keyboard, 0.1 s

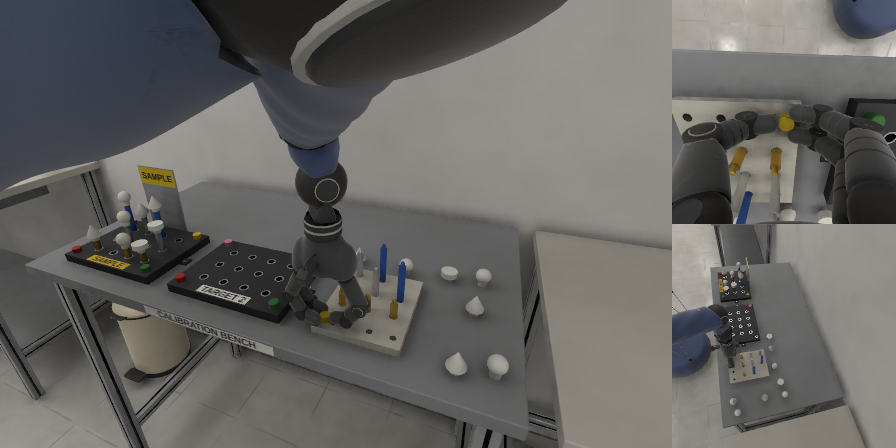R -27 446 501, -1 100 1, -91 -1 42, 10, tips 0 -18 158, 15 15 159, -15 15 160. Base. Camera 462, -1 45 89, 100 2 0

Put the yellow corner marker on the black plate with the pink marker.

> x4
